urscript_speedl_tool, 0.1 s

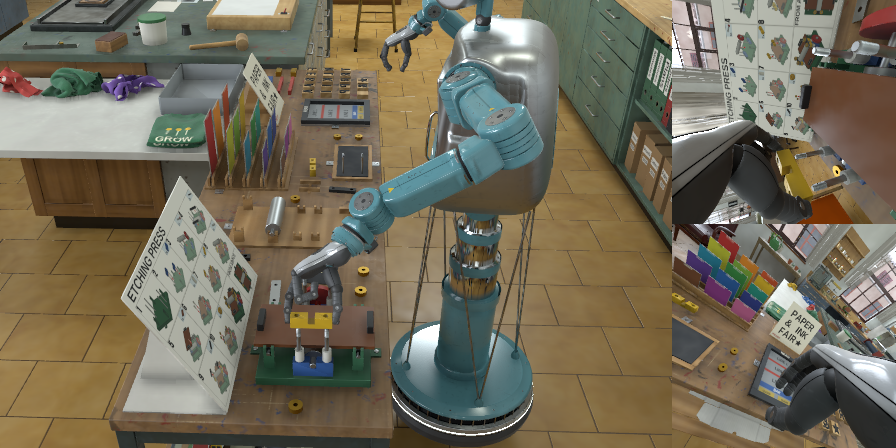R 192 739 2122, 0 100 0, -96 0 29, 27, tips 14 26 124, 21 68 125, 4 68 125. L -42 801 963, -3 71 -70, 100 0 -4, 47, tips 15 -6 125, 16 -90 126, 6 -45 63. Base. Camera 949, 0 53 85, 100 0 0

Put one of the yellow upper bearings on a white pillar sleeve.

speedl(in_tool([0.000, 0.000, 0.000, 0.00, 0.00, 0.00]), a=5) # right
rq_move(182) # right
set_thumb([0.000, 0.000, 0.000]) # right
set_index([0.000, 0.000, 0.000]) # right
set_middle([0.000, 0.000, 0.000]) # right
speedl(in_tool([0.019, -0.001, 0.016, 0.00, 0.00, 0.00]), a=5) # left
rq_move(170) # left
set_thumb([0.000, 0.000, 0.000]) # left
set_index([0.000, 0.000, 0.000]) # left
set_middle([0.000, 0.000, 0.000]) # left
set_base([0.000, 0.000, 0.00])
